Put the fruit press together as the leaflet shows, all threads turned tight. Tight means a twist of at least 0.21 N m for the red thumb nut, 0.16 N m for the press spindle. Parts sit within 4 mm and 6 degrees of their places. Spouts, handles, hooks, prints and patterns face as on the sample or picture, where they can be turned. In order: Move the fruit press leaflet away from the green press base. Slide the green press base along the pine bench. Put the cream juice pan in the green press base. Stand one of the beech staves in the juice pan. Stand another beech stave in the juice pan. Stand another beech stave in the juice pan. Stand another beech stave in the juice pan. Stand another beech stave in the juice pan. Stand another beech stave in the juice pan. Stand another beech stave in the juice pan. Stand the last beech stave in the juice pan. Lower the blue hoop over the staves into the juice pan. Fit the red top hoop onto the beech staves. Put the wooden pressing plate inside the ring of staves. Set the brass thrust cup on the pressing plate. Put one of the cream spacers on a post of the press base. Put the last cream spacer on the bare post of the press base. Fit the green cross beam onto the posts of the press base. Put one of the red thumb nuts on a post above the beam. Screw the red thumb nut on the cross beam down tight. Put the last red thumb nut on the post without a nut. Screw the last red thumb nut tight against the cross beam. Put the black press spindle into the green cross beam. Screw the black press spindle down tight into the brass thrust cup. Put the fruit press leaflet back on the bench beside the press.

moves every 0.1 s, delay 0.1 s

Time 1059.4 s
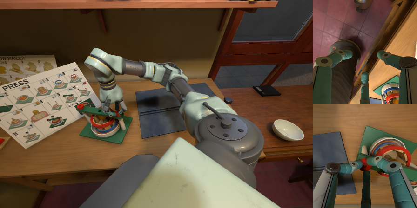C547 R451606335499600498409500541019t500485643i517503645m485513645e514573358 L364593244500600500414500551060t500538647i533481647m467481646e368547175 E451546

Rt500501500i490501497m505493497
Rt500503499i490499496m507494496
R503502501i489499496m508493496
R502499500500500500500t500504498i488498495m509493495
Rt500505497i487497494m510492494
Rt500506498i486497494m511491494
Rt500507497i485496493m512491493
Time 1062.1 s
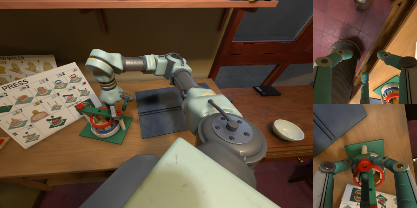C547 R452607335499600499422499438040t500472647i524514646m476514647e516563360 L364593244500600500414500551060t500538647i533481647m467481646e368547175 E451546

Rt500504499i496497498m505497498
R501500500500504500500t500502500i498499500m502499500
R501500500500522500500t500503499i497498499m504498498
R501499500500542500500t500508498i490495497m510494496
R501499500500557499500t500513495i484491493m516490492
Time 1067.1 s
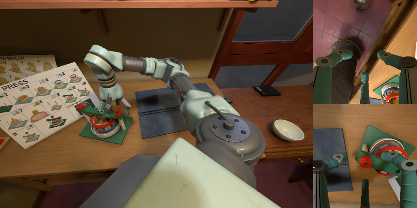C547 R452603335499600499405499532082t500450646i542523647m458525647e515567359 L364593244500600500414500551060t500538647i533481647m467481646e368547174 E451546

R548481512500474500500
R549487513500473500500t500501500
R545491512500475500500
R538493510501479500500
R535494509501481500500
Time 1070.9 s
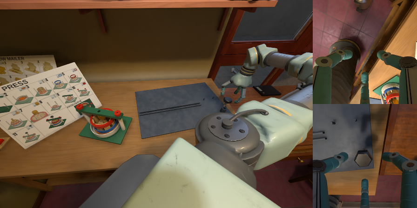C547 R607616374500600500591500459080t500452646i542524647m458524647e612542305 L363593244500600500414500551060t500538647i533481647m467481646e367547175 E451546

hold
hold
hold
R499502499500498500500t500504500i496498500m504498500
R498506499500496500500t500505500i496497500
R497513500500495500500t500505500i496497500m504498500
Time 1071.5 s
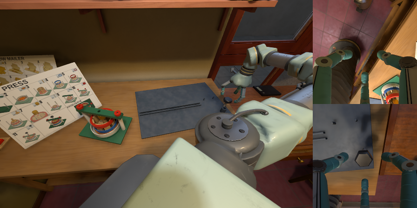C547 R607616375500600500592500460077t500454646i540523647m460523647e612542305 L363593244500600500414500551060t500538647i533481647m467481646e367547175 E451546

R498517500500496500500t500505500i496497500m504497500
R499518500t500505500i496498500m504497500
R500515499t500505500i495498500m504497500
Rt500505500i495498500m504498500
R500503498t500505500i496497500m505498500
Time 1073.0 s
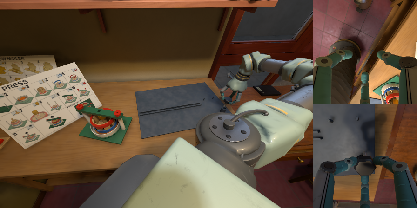C547 R606624375500600500593500464039t500473647i524514647m475514647e612545307 L363593244500600500414500551060t500538647i533481647m467481646e367547175 E451546

Rt500515493i480488489m520488490
Rt500516493i480488490
Rm520489490
hold
hold
R500491499
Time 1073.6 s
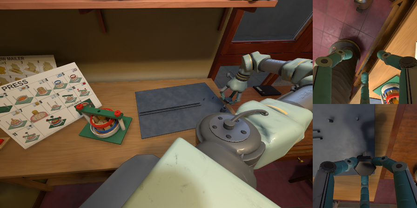C547 R606624375500600500593500464037t500474646i523513646m477513646e612545307 L363593244500600500414500551060t500538647i533481647m467481646e367547175 E451546

R500483499e500496499
R501473499e500490496
R499466498501499500500e500487497
R488462496501495500500e500484495
R474460494500489500500e499482495
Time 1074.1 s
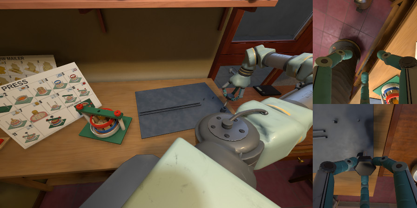C547 R606615375500600500593500464037t500474646i523513646m477513646e612542306 L363593244500600500414500551060t500538647i533481647m467481646e367547175 E451546

R458457491500482500500e497479498
R447454489500477500500e495478501
R436461486500472500500e494481504
R429471483500468500500e493487509
R424480482500466500500e491493516
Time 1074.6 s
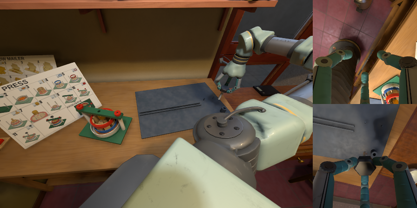C547 R586599371500600501600500493037t500474646i523513646m477513646e611534304 L363593244500600500414500551060t500538647i533481647m467481646e367547175 E451546

R423484482500466500500e488496523
R422484483500466500500e484500531
R422484482499465500500e480504538
R422484482499465500500e476509544
R423484482499466501500e470514549
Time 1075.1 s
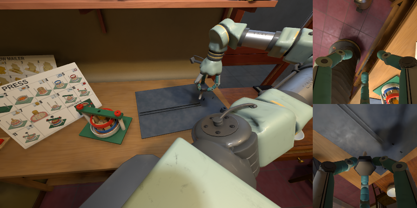C547 R554592364501600501590499543037t500474646i523513646m477513646e606532314 L364593244500600500414500551060t500538647i533481647m467481646e367547175 E451546

R426485483500467501500e466521552
R430485484500469501500e458535557
R438487486500471500500e450551559
R445489487500475500500e443562557
R451491488499478501500e439557550
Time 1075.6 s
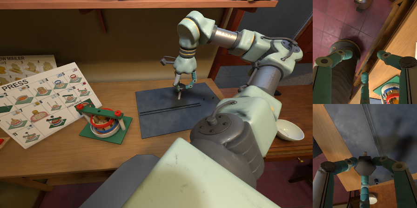C547 R524586358501600501561498579037t500474646i523513646m477513646e591543336 L364593244500600500414500551060t500538647i533481647m467481646e368547175 E451546

R450490487499479501500e437539542
R445489486499477501500
R440488485500474500500
R434487484500471500500e430487528
R428487484500468499500e428478523 Le500502502
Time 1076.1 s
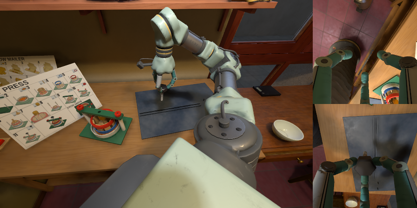C547 R501584353500600500531500595037t500474646i523513646m477513646e565559354 L364594244500600500414500551060t500538647i533481647m467481646e368548175 E451546

R424487483500466500500e426471517
R422488484500465500500e425467511
R422489484500465501500e429467505
R422491484500465501500i480490491m519488491e428468499
R422496485500465501500e427479495
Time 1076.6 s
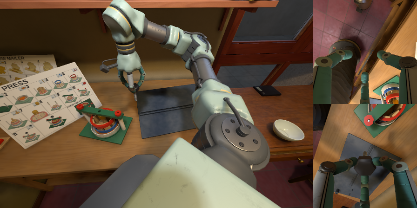C547 R469578347501600500481500598037t500474646i523513646m477513646e535546361 L364593244500600500414500551060t500538647i533481647m467481646e368547175 E451546

R422501486500466501500
R424504487500467501500
R429506488500469501500e435487482
R440511490500473501500
R454518492500478501500
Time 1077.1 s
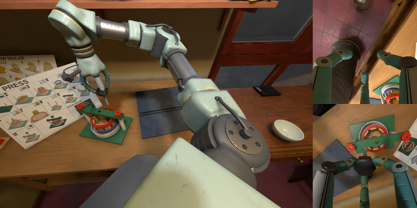C547 R437580341501600500437501578037t500474646i522514646m476513646e505539357 L364593244500600500414500551060t500538647i533481647m467481646e369547174 E451546

R472523495500486501500
R487523497i482488491
R497516500
hold
hold
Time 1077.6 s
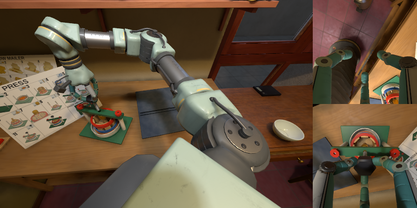C547 R426588339501600501425500566037t500474646i522513646m476513646e494541353 L364593244500600500414500551060t500538647i533481647m467481646e369547174 E451546

hold
R501499499
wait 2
R502499500
hold
R503499500
hold
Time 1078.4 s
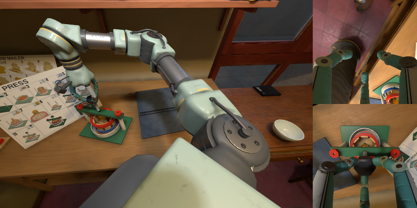C547 R426589340501600500425500567037t500474646i523513646m476513646e495541353 L364593244500600500414500551060t500538647i533481647m467481646e369547174 E451546

hold
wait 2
R501500500
R501502501501500500500
R502504501
R502505500
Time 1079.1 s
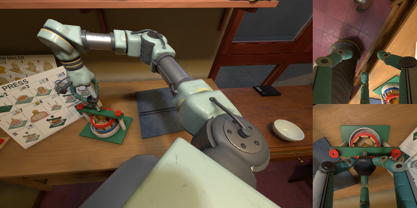C547 R426589340501600501426500567037t500474646i523513646m476513646e495542353 L364593244500600500414500551060t500538647i533481647m467481646e369547174 E451546

R502505500
R502499500
hold
hold
Rm520489490
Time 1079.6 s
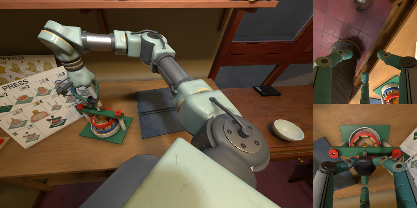C547 R426590340501600501425500567037t500474646i523513646m476513646e495542354 L364593244500600500414500551060t500538647i533481647m467481646e369547175 E451546

hold
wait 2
R502499500500511500500
R502499500500529500500
R502500500500545500500
R502500499501553500500
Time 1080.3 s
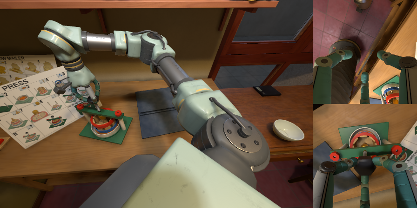C547 R427590340501600501439500579037t500474646i523513646m477514646e495542354 L364593244500600500414500551060t500538647i533481647m467481646e369547175 E451546

R502500499501556500500
R502500499501556501500
R502500499501557501500
R502500500500556501500
R502499500500557500500
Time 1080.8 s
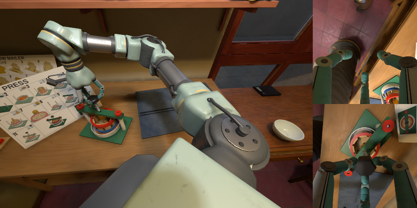C547 R427590340501600502515498599037t500474646i523513646m477514646e494546354 L364593244500600500414500551060t500538647i533481647m467481646e369547174 E451546

R502500500500556500500
R502500499501556500500i480490491m518487491
R503500499501556501500
R502499499501557501500
R502499499501557501500
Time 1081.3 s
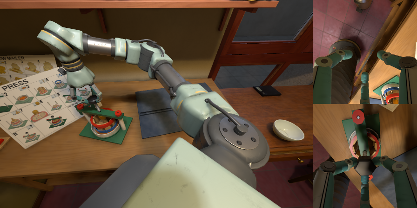C547 R427590340501600501583499556037t500474646i523513646m477513646e493550353 L364593244500600500414500551060t500538647i533481647m467481646e369547174 E451546

R502499499500557500500
R502499499500556500500
R502499499500556500500
R501500499501556500500
R502500498501556501500
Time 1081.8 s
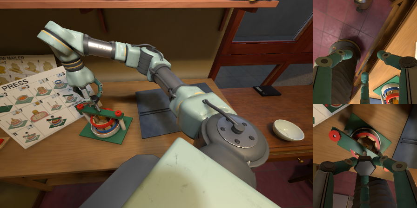C547 R427590340501600501597499477037t500474646i523513646m477513646e492554353 L364593244500600500414500551060t500538647i533481647m467481646e369547174 E451546

R502499498501556501500
R502499498501556501500
R501499499500556500500
R501499499500557500500
R501499499500557500500
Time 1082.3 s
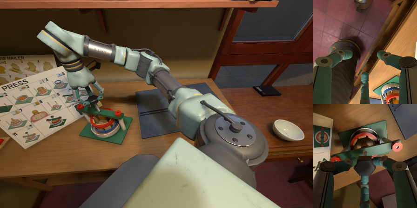C547 R426590340501600501550501413037t500474646i523513646m477513646e490558352 L364593244500600500414500551060t500538647i533481647m467481646e369547174 E451546

R501500499501556501500
R501499499501556501500
R501499499501556501500
R501499499501556500500
R501499500500556500500
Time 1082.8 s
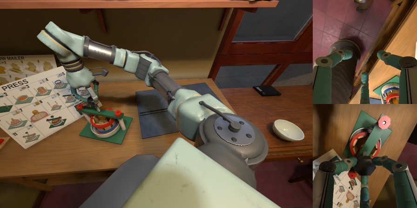C547 R426590340501600501470501405037t500474646i523513646m477513646e489560352 L364593244500600500414500551060t500538647i533481647m467481646e368547174 E451546

R502500499501556501500
R501499500501557501500
R502499500501557501500
R502499500500557501500
R502499500500556501500
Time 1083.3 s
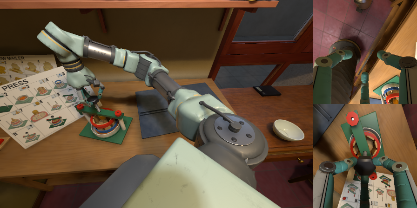C547 R426590340501600501410502457037t500474646i523513646m476513646e489560352 L364593244500600500414500551060t500538647i533481647m467481646e369547174 E451546

R502500500501556501500
R502500500501556501500
R502500500501545500500
R502499500500528500500
hold
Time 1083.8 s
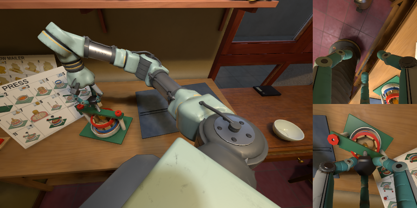C547 R426591340501600501405501532037t500474646i523513646m476513646e490560352 L364593244500600500414500551060t500538647i533481647m467481646e369547175 E451546

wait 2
Rt500515494i482490491m518489491
R502500500t500507498i491495497m509495497
Rt500499500i500500501m500500501
R503499500500500501500t500498500i501501500m499501500e501496501
R503499501499496501500t500497500i502501500m498501500e504496502
R503499501499477501500t500496500i503501499m497501499e507487504
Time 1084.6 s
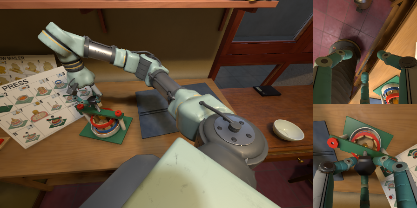C547 R427591340501600501407500537040t500472646i524514647m475514647e490560352 L364593244500600500414500551060t500538647i533481647m467481646e369547175 E451546

R502499501499455501500t500493500i507503499m494503499e509475505 Le500500503
R502498500500439500500i507504500m494504500e509466504
R502498499500433500500t500496500i506503500
R502497499500432500500i502501500
R501499499499432500500
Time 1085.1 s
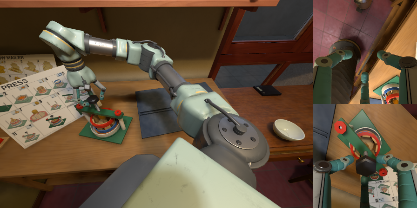C547 R427590340500600501403501478055t500465646i532518646m469518646e494549354 L364593244500600500414500551060t500538647i533481647m467481646e369546174 E451546

R501499499500432500500i499500500
R501499500500432500500
R501498500500431500500t500499500
R502498500500431500500
R502498499500431500500
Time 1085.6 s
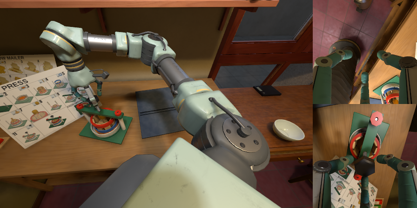C547 R427590340500600500466500406057t500464646i532519646m468518646e495543354 L364593244500600500414500551060t500538647i533481647m467481646e369546174 E451546

R502499499500431500500
R501499499500431500500
R501499500500431500500
R501499500500431500500
R501499500500431500500
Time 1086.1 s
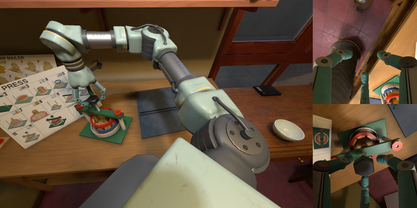C547 R427590340500600500562500421057t500464646i532519646m468518646e496537353 L364593244500600500414500551060t500538647i533481647m467481646e369546174 E451546

R501499500500431500500
R502498500500431501500
R502498500500431501500
R502498499500431500500
R501499499500431500500
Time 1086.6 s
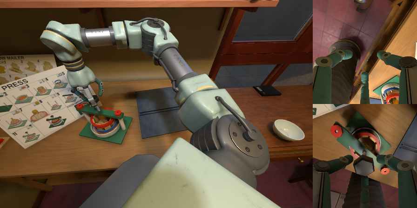C547 R427590340500600500599500510057t500464646i532519646m468518646e497532352 L364593244500600500414500551060t500538647i533481647m467481646e369546174 E451546

R501499499500431500500
R501499500500431500500
R501499500500431500500
R501499500501431500500
R501498499500435501500
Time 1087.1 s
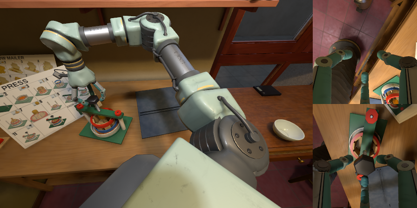C547 R427590340500600500545500589057t500464646i532519646m468518646e497528351 L364593244500600500414500551060t500538647i533481647m467481646e369546174 E451546

R502499499500454500500
R502499500500475500500
R502499500
hold
hold
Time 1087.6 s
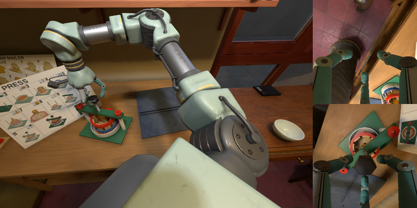C547 R427590340500600500485500599057t500464646i532519646m468518646e497527351 L364593244500600500414500551060t500538647i533481647m467481646e369546174 E451546

R501498499t500503500i497498500m503498500
Rt500511500i490494500m510494500
Rm510494500
R501498499500504500500t500502500i499499500m501499500
R501499499500523500500t500502499i495497498m505497498
R502499500500544500500t500507497i489493495m510494495
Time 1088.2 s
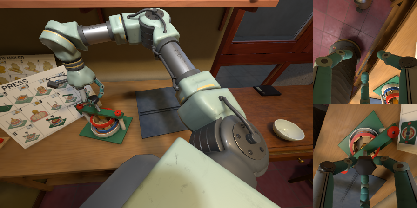C547 R427590340500600500486500599041t500472646i525515647m476514647e497526351 L364593244500600500414500551060t500538647i533481647m467481646e369546174 E451546

R502500500500560501500t500512496i483490493m516491493e498510503
R502499500500565501500
R502499499500567501500i485493494
R502499499499567500500
R502499499499567500500
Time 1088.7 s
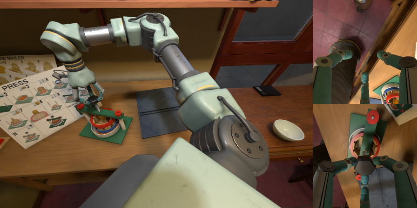C547 R427590340500600501559500581038t500473646i524513646m477513645e497530352 L364593244500600500414500551060t500538647i533481647m467481646e369546174 E451546

R502499500500567500500
R502499500500568500500
R502499500500568500500e496513502
R502499500500568500500
R502499500500567500500
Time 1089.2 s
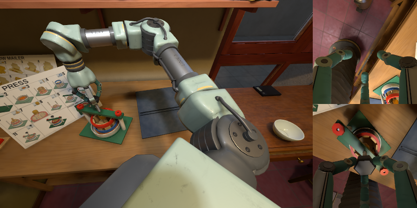C547 R427591340500600500600500496038t500473646i524513646m477513645e497533353 L364593244500600500414500551060t500538647i533481647m467481646e369546174 E451546

R502499500500567500500
R502499500500567500500
R502499500500568500500
R502499500500568500500
R502499500500567500500
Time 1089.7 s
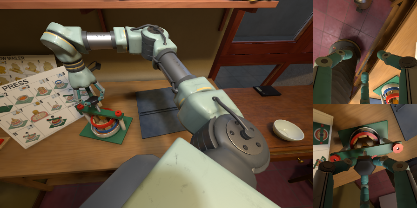C547 R427591340500600500552500415038t500473646i523513646m477512646e496538353 L364593244500600500414500551060t500538647i533481647m467481646e369546174 E451546

R503499500500567500500
R503499500500567501500
R502499500500568501500e497518501
R503499500500567500500
R502499499499567500500
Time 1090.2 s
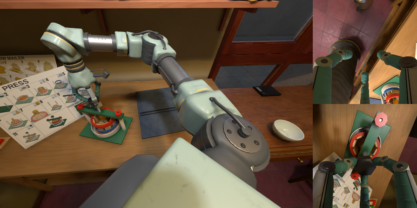C547 R427591340500600501458501409038t500473646i523514646m476513646e496543354 L364593244500600500414500551060t500538647i533481647m467481646e369546174 E451546

R502499499499567500500
R502499499500568500500
R502499499500567500500
R502499499500566500500
R502499500500561501500
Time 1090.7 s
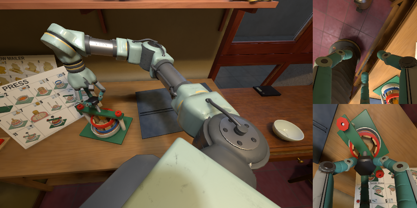C547 R427592340500600500401500485038t500474646i523514646m476513646e494550354 L364594244500600500414500551060t500538647i533481647m467481646e369547174 E451546

R502499500500555500500e492521497 Le499502503
R502499500500546500500
R502499499499530500500
hold
hold
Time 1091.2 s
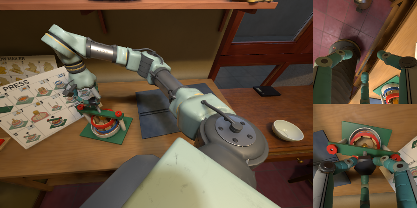C547 R427592340500600500418500557038t500474646i524514646m477513646e492558353 L364594244500600500414500551060t500538647i533481647m467481646e369547174 E451546

hold
Rt500509497i487492495m514493495
R502498500501496500500t500504499i494496498m506497498
R502498500501477500500t500499500i501500500m499500500e500489501
R502498500501456500500t500498500i501501500m499501500
R502499500500439500500t500497500i502501500m498501500
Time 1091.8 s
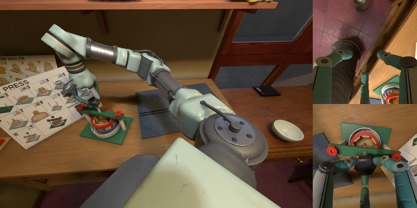C547 R427592340500600500416500555039t500473646i524514646m476514646e491558353 L364594244500600500414500551060t500538647i533481647m467481646e369547174 E451546

R502498500500433500500t500496500i503501500m497502500
R502499500500431500500t500494500i506502500m494504500
R501499500500431500500t500494500i506502500m494504500
R501499499500431500500i505502500
R501498499500431500500i502501500m498501500
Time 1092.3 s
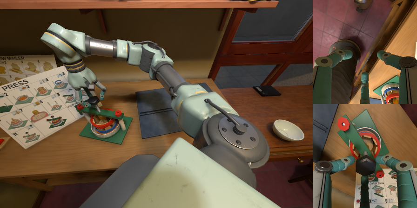C547 R427591340500600501406500465053t500466646i530517646m470517646e494550354 L364593244500600500414500551060t500538647i533481647m467481646e369547174 E451546

R501499499500431500500
R501498500500431500500i499500500m501500500
R501499500500431500500
R502498500500432500500
R502499500500432500500
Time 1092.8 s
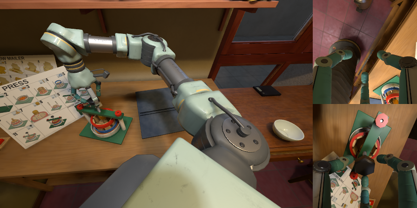C547 R427591340500600500480500402057t500464646i532518646m468519646e495544354 L364593244500600500414500551060t500538647i533481647m467481646e369547175 E451546

R502499499500431500500
R501499499500431500500
R501499499500431500500
R501498500500431500500
R502498500500431500500
